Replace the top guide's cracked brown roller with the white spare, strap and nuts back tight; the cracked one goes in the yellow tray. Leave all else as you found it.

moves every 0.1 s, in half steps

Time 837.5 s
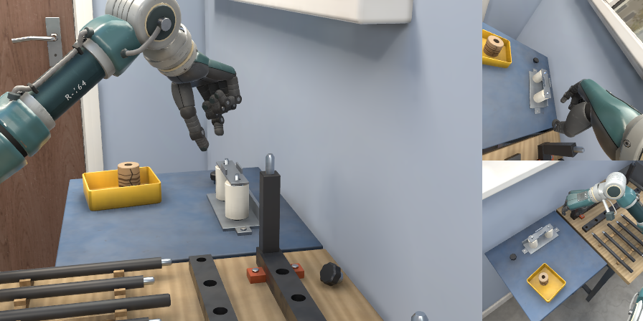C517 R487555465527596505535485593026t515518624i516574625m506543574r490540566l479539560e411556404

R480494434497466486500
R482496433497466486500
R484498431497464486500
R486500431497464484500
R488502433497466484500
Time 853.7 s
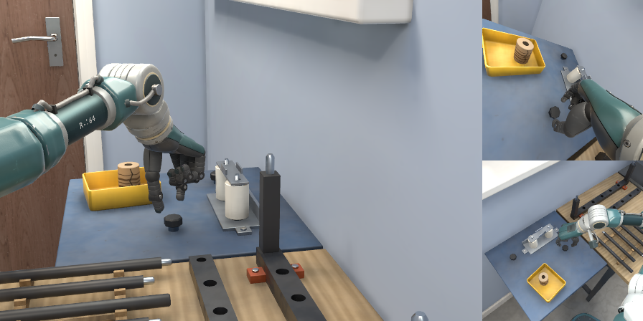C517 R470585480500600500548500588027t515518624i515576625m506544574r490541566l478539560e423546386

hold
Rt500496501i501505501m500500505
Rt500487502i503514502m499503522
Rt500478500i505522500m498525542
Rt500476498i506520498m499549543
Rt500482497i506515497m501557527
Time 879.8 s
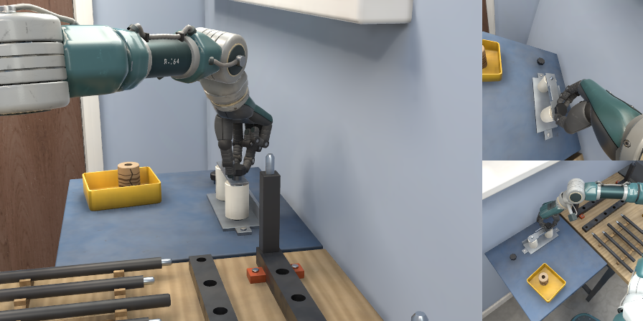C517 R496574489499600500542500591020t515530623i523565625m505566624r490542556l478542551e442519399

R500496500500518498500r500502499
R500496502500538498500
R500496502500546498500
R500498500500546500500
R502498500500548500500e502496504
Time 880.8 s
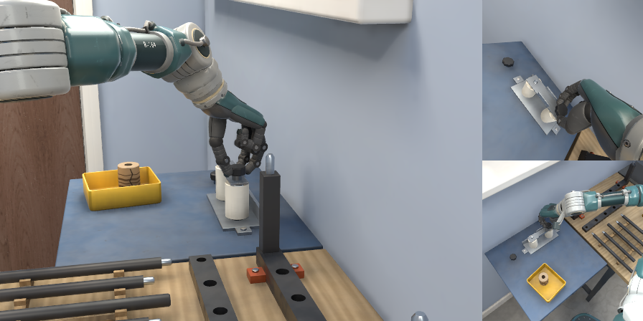C517 R496574490500600501584500554020t509530623i524562624m506567625r490543556l478542551e442517400

R498498500500498500500
Rt514531487
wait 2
Rt514531487
Rt513527490i498490497m499484494
Rt506512497i499496499m500493498
Rt499500500i500501500m501500500
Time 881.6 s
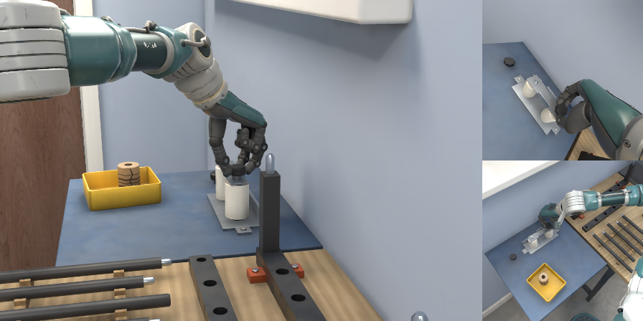C517 R496574490500600501583500556020t511530623i524563625m506567625r490543556l478542551e442517400

Rt499499500m500501500
Rt500499500i500502500m500502500
Rt500499500i500502500m500502500
Rt500496500i500504500m500504500
Rt503492500i499508500m500505500r500499502l500500503
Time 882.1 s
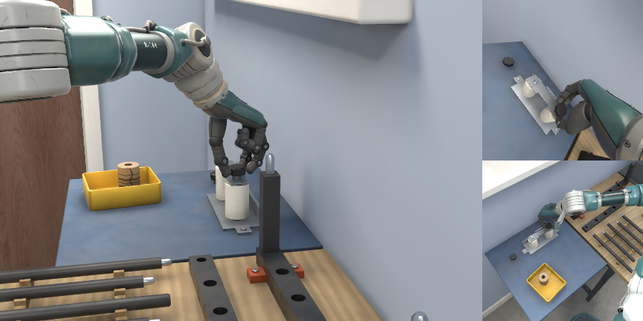C517 R496574490500600501583500556029t510525624i525567625m506571626r490543556l478542551e442517400

Rt504493501i499508501m500503500r500498506l500499503
Rt504496501i499504501r500498504l501498506
Rr500498506l500499503
Rr500499505l500500503
R496494500t501501500l500500502
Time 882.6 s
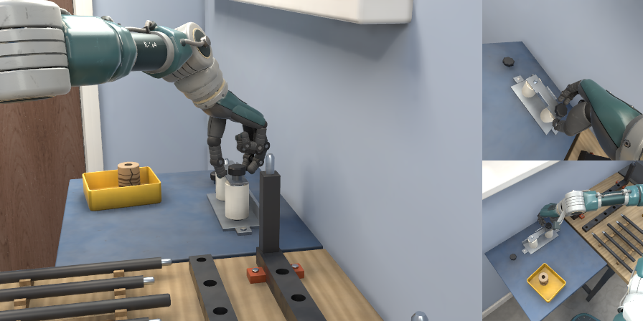C517 R496574490500600501583500556039t514520625i523573626m506574626r490540564l478540557e442517400

R496478502
R497458506500498500500r500500501
R492452525500496500500l500499501
R488458545500496500500
R484478572498494500500
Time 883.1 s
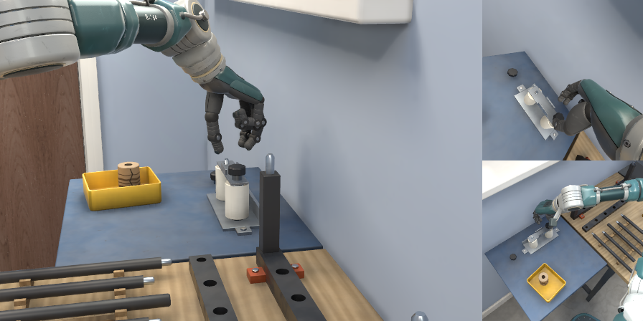C517 R495565496500600501582500558038t515520625i523573626m506574626r490540566l478539559e443510404

R480500592498494500500l501500501
R477520602500494500500e542450587
R477532600502494500500e542470593
R479540596502494500500e539478593
R478544594502494498500e537486597
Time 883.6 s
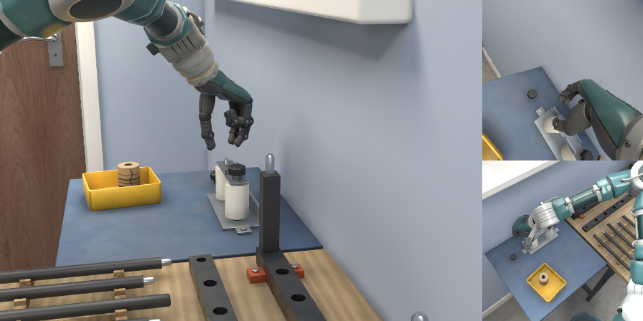C517 R490572523499600500578500563038t515520625i523573626m506574626r490540566l479539560e453497427

R478548588500494498500e535498593
R481552578500494500500
R487548557502494500500
R491540537502494500500
R493524517
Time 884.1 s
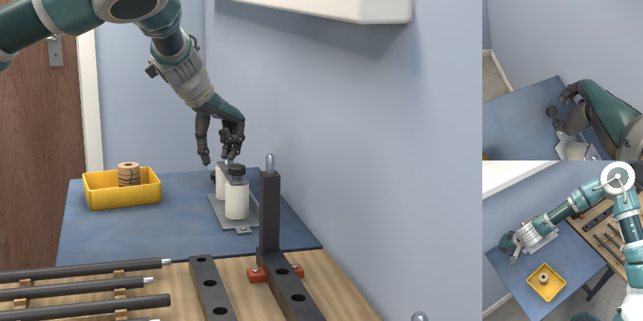C517 R487584539499600500574501567038t515520625i523573626m506574626r490540566l479539560e460498447

hold
hold
hold
R498516502
R498532502
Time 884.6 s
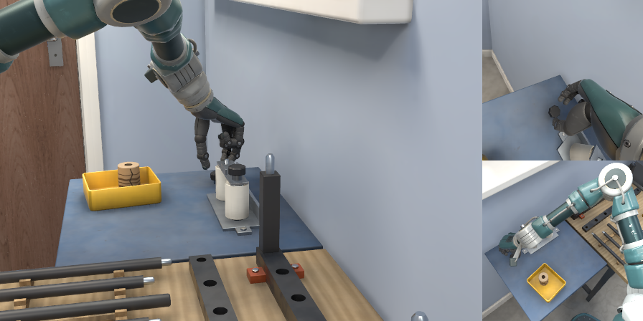C517 R487587539499600500574500567038t515520625i523573626m506574626r490540566l479539560e461499449

R498538502
R498530500
R496518500
hold
hold
R498498500t500503500i500496500m500497500
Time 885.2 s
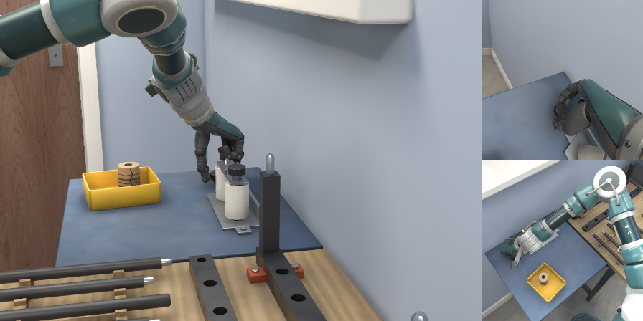C517 R486592539499600500574500567038t515520625i523573626m506574626r490540566l479539560e463503450

Rt500509500i500494500m500491500
Rt500511500i500494500m500489500
Rt500505500i500494500m500494500
Rt500501499i500498499m500499499
Rt501509497i500496498m500496497r500500499l500500499
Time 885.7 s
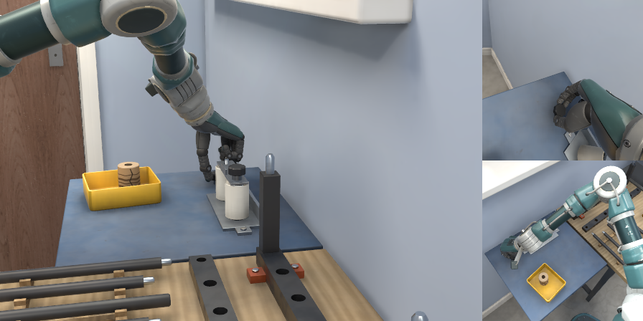C517 R487592539499600500574500567025t515526625i524566626m506566626r490540566l479539560e463503450

Rt502518495i499493498m500492497r500500497l500500497
Rt501515496i499494499
R498496500500498498500r500500497l501500497
R498478498500494498500i499493498r500500497l501501498
R497456494500492500500l501501498
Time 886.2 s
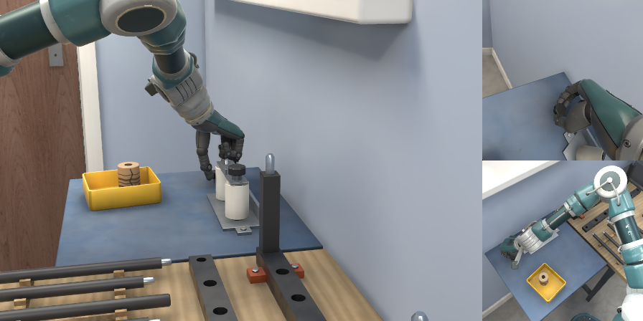C517 R487591539500600500573500568022t515529624i524566625m507566626r490540562l479540556e462502450

R501434484500488500500r500500497l500500498
R503424470500484500500
R506420453500484500500i499494498r500501497l500500498e473484426
R509424439500484500500
R511436427500484502500t501515496m499492497l500501498
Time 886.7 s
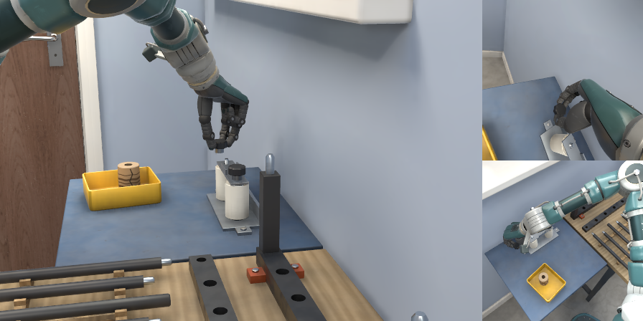C517 R488572529500600500564499577022t515529624i524565625m507566626r491541558l479540553e456496433

R511452421500482502500t501517495i499492498m499491496r499501498
R510478429498482500500t501519494i499491498m499490496
R509500441498484500500t501520494m500490496r499501499l500501499
R505518465500486500500t501517495i499493498m500492497r500502499
R501528484500486500500t500513496i499494498m500493497
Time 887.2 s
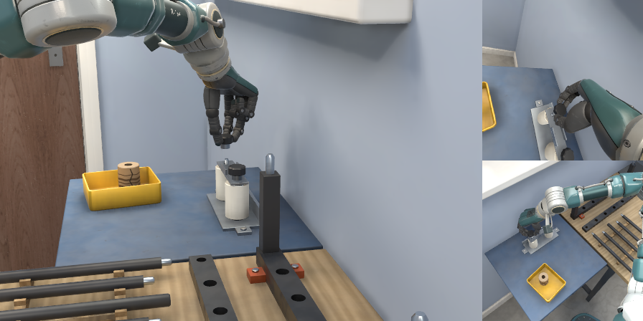C517 R491568512500600501552500586021t515529624i524565625m506565625r490542556l478541551e450504416

R498520496
R498506500
hold
hold
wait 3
R496500502
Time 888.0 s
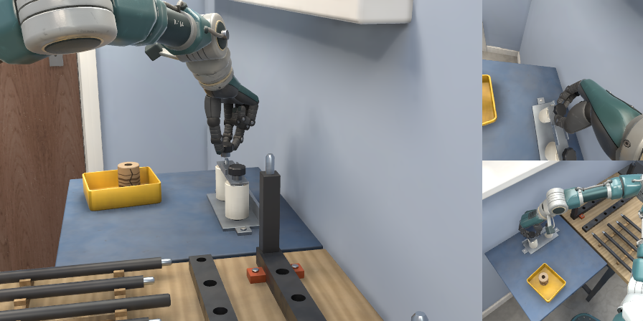C517 R492570512500600500549500587022t515528624i524565625m506565625r490543556l478542551e450505415

hold
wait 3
R498500500
R498502500
R498506500
R498508500
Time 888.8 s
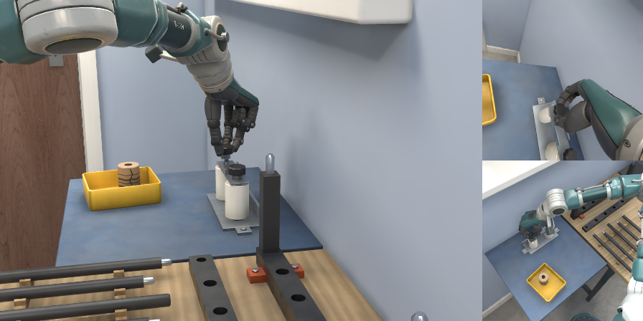C517 R492572512500600500549500587022t515528624i524565625m506565625r490543556l478542551e451505415

R498510500
R496510500
R496510500
R496498500t502516495i499493498m500492497
Rt502517495
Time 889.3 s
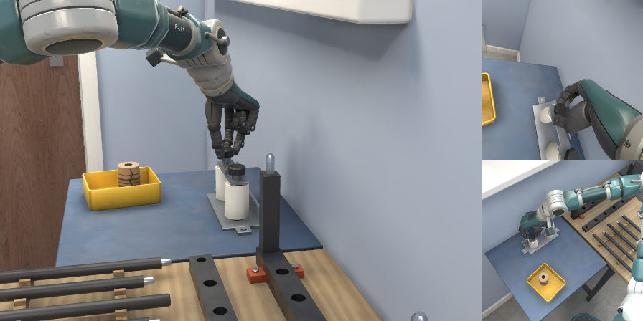C517 R492573512500600500549500587022t515529624i524565625m506566625r490543556l478542551e451506416

Rm500491497
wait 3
R498500502500510498500t502514496i499494498m500492497
R498500502500526498500
R498500500498546500500t502516495i499493498
R498500500498562500500t502515496i499494499e502472522
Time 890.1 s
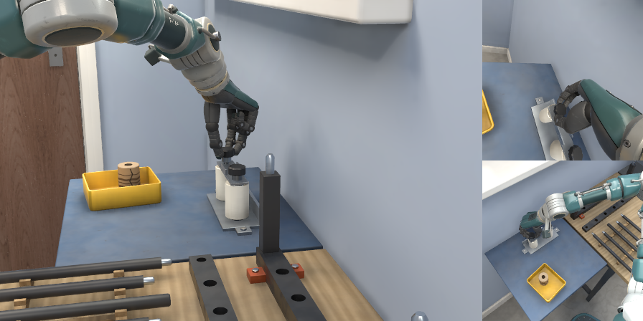C517 R492573512500600500564500577022t515529624i524565625m506566625r490543556l478542551e451502417

R498500500498572500500
R498500500500576500500i499493498
R498500500500578498500t501515496
R498500500500578498500i499493498
R498500500498578500500
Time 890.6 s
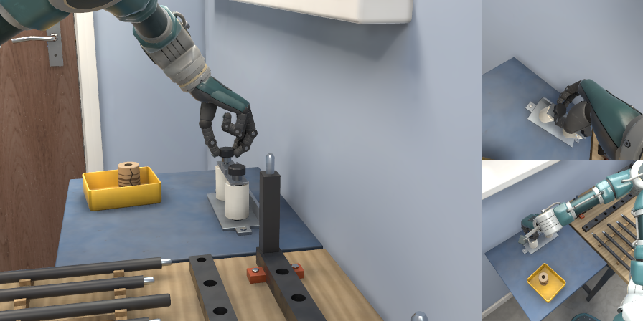C517 R492573512500600500598500520022t515529624i524565625m506565625r490543556l478542551e453493431

R500500500498578500500
R500500500498578500500e518498571
R498500500500578500500t501518495m500492497e524516562
R500500498500578500500t502520494i498492498m500491497
R498500500498574500500t502522493i498491498m500490497
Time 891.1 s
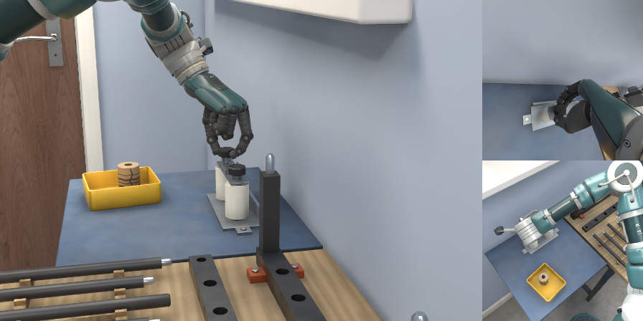C517 R492573512500600501587501451022t515528624i524564625m507565625r490543556l478542551e457491449

R498496500498552500500
R498492500m499490496
R498492498i499491497
R498492498
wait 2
R496498500
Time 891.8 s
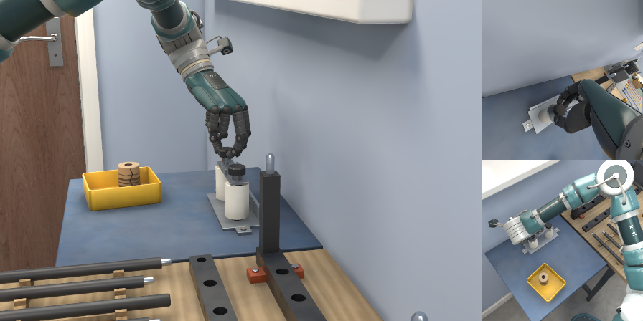C517 R492572512500600500574500432021t515528624i524564625m506565625r490543556l478542551e457490455

hold
R498498500500500500500
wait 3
R496498500
hold
R498498500
hold
hold
